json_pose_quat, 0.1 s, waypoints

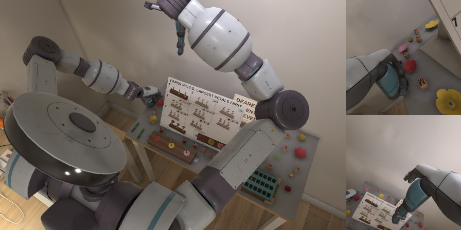R 671 31 591, 0 0 -100, 100 0 0, 119, tips 21 -14 152, 30 130 154, 6 130 155. L 694 305 3, 1 1 -100, -99 12 -1, 5, tips 24 -40 133, 26 -76 135, 9 -54 93. Base. Camera -5 -331 1200, 46 33 -82, 49 -87 -8
{"right": {"position": [0.671, 0.031, 0.591], "rotation": [0.001, 0.707, 0.707, -0.001], "gripper": 0.119, "thumb": [0.021, -0.014, 0.152], "index": [0.030, 0.130, 0.154], "middle": [0.006, 0.130, 0.155]}, "left": {"position": [0.694, 0.305, 0.003], "rotation": [0.004, -0.662, 0.749, 0.000], "gripper": 0.005, "thumb": [0.024, -0.040, 0.133], "index": [0.026, -0.076, 0.135], "middle": [0.009, -0.054, 0.093]}, "base": [0.000, 0.000, 0.000]}

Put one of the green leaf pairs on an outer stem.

{"right": {"rotation": [0.000, 0.707, 0.707, 0.000]}, "left": {"position": [0.694, 0.305, 0.001], "rotation": [0.004, -0.662, 0.749, 0.001], "gripper": 0.000, "thumb": [0.024, -0.043, 0.133], "index": [0.027, -0.070, 0.135], "middle": [0.008, -0.054, 0.093]}}
